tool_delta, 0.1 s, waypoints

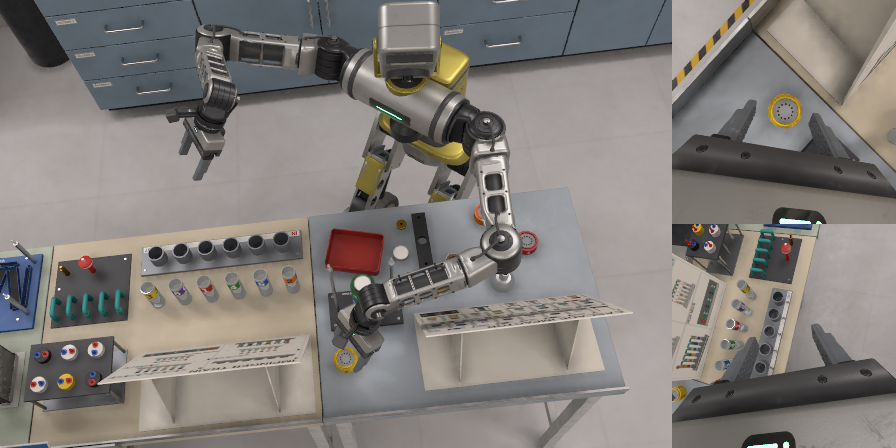R -449 1328 905, -50 82 -28, -49 0 87, 74. L -99 1556 507, -34 91 -24, -58 0 81, 74. Base. Camera 1625, -7 88 48, 100 8 0

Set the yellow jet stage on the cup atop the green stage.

R500501500501500500500 L497500510500501500500 B500500500
